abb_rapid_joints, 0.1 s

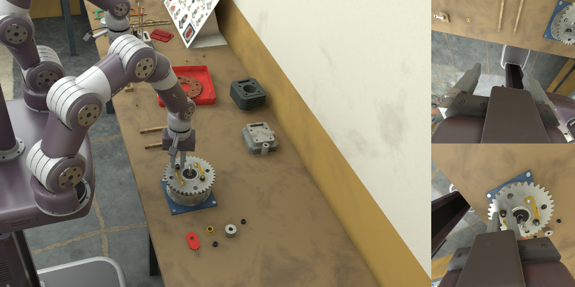R joints -26 25 35 92 1 28 -48, 401 -22 119, -1 0 -100, 96 -29 -1, 18. L joints 8 -19 22 126 0 50 -8, 285 221 311, 1 1 -100, -1 -100 -1, 94. Torso joints 798. Base. Camera 88 -1007 1199, 29 66 -69, 94 -32 9
T_ROB_R: MoveAbsJ [-25.9,25.0,34.9,92.1,0.7,28.2,-47.8], vmax, fine, tool0;
T_ROB_R: g_MoveTo 18.0;
T_ROB_L: MoveAbsJ [7.7,-18.7,21.7,126.0,-0.4,50.4,-7.9], vmax, fine, tool0;
T_ROB_L: g_MoveTo 94.0;
Set_torso [798.1];
Set_base [0.0,0.0,0.0];

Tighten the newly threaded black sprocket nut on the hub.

T_ROB_R: MoveAbsJ [-25.9,24.8,35.1,92.3,1.0,27.8,-76.6], vmax, fine, tool0;
Set_base [0.0,0.2,0.0];
